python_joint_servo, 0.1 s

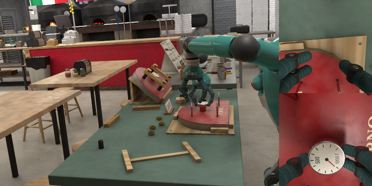R joints 114 29 -77 94 -85 88 89, 430 65 78, -1 -1 -100, -100 1 1, 46, tips 0 -31 145, 12 32 146, -12 32 146. L joints 114 88 -80 115 -73 88 45, 443 283 156, 0 0 -100, 99 -12 0, 40, tips 0 29 145, 12 -28 146, -12 -28 146. Torso joints 420. Base. Camera 267 1682 522, 28 -93 -22, -96 -27 -8
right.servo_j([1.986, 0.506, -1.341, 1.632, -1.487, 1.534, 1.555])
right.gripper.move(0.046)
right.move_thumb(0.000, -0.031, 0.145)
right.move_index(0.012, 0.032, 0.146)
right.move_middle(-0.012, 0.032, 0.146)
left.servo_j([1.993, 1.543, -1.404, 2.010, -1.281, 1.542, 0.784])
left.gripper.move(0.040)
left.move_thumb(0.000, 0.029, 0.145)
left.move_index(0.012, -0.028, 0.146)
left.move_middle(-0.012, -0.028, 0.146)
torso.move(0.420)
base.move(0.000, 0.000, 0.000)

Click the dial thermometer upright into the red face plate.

right.servo_j([1.988, 0.508, -1.339, 1.634, -1.486, 1.537, 1.555])
right.gripper.move(0.031)
right.move_thumb(0.000, -0.014, 0.140)
right.move_index(0.012, 0.018, 0.144)
right.move_middle(-0.012, 0.018, 0.143)
left.servo_j([1.992, 1.542, -1.405, 2.011, -1.281, 1.541, 0.785])
left.gripper.move(0.038)
left.move_thumb(0.000, 0.027, 0.145)
left.move_index(0.012, -0.027, 0.146)
left.move_middle(-0.012, -0.027, 0.146)
